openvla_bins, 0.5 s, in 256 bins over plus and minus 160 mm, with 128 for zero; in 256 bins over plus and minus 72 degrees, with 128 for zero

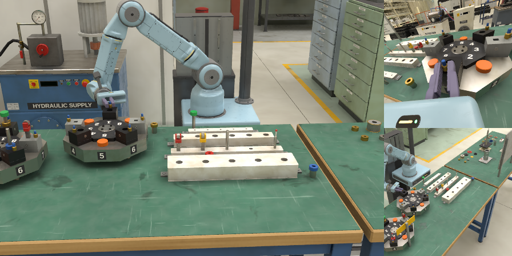R -302 -84 1540, 36 37 -86, -93 14 -33, 11. Base. Camera 655, 0 -92 -40

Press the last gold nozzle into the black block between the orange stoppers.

129 130 129 128 128 128 74 128 128 128
